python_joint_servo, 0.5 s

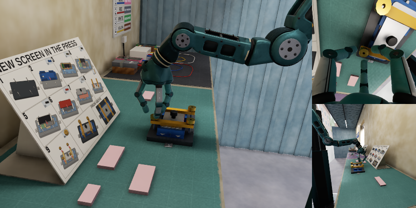R joints -70 17 82 -10 -60 -165, 255 431 79, 0 -1 -100, -55 -84 0, 39, tips 0 -28 152, 25 14 152, -24 14 152. Torso joints 838. Base. Camera -486 620 408, 90 -23 -37, -23 -97 5
arm.servo_j([-1.223, 0.294, 1.436, -0.178, -1.054, -2.876])
arm.gripper.move(0.039)
arm.move_thumb(0.000, -0.028, 0.152)
arm.move_index(0.025, 0.014, 0.152)
arm.move_middle(-0.024, 0.014, 0.152)
torso.move(0.838)
base.move(0.000, 0.000, 0.000)

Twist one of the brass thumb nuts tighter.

arm.servo_j([-1.218, 0.291, 1.388, -0.162, -1.000, -2.887])
arm.gripper.move(0.036)
arm.move_thumb(0.000, -0.026, 0.152)
arm.move_index(0.023, 0.013, 0.152)
arm.move_middle(-0.022, 0.013, 0.152)
